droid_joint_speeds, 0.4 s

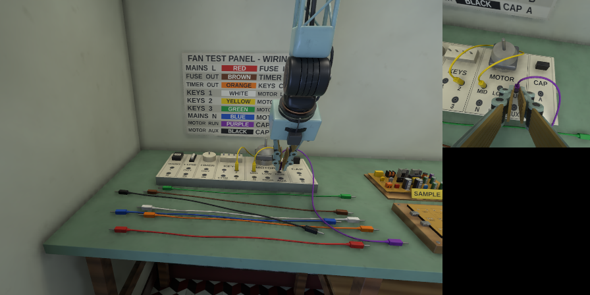R joints 71 51 127 20 -28 -2, 219 -734 79, 0 -50 -86, -100 0 0, 11. Torso joints 241. Base. Camera 361 2 416, 8 -93 -36, -100 -8 1

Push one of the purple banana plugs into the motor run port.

[0.00, 0.01, 0.00, 0.00, -0.01, 0.00, 1.00, 0.000, 0.000, 0.000, 0.000]
